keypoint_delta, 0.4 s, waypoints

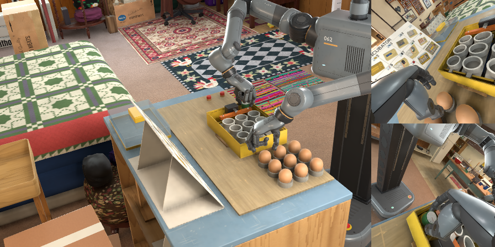R 176 842 1540, 0 100 0, 82 0 -58, 16, tips 17 24 123, 25 68 125, 6 45 64, -14 42 57. L 199 834 1203, -1 100 0, 99 1 -12, 53, tips 17 -12 124, 27 -81 125, 6 -81 125, -13 -41 67. Base. Camera 1704, -4 51 86, 100 9 0

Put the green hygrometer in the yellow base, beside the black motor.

R500500500496500503504500497t500496500i500503500m500500500r500499500 L505534506493500501509500499t500495500i500505500m500505500r500500500 B500500500
